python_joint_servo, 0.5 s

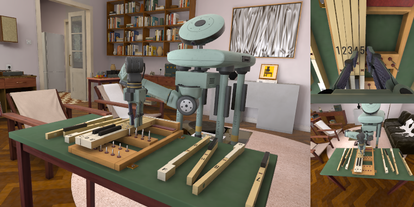R joints 66 106 -67 117 -62 104 -132, 599 -25 969, -5 0 -100, -16 99 1, 24. Torso joints 590. Base. Camera 1246 670 1229, -73 -66 -18, -67 74 4
arm.servo_j([1.156, 1.856, -1.164, 2.039, -1.081, 1.809, -2.306])
arm.gripper.move(0.024)
torso.move(0.590)
base.move(0.000, 0.000, 0.000)

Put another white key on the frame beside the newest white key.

arm.servo_j([1.087, 1.928, -1.123, 2.033, -1.008, 1.798, -2.214])
